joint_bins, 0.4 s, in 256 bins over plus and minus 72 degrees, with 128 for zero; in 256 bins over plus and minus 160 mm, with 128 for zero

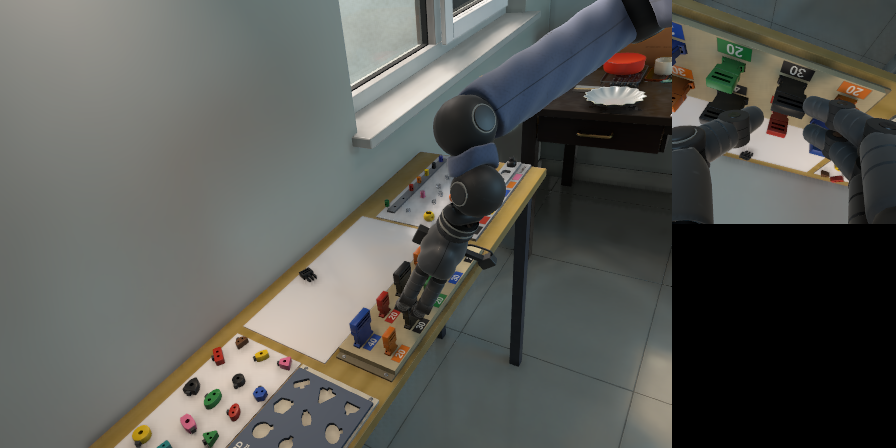R joints 57 50 -86 122 -67 -54 46, 642 -223 90, 45 -2 -89, -18 98 -11, 39, tips 0 -32 177, 15 28 177, -15 31 179. Torso joints 869. Base. Camera 304 387 691, 53 -66 -53, -83 -54 -16

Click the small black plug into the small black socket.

135 123 135 109 121 151 144 57 128 130 128 128 127 128 128 125 128 128 128 128 128
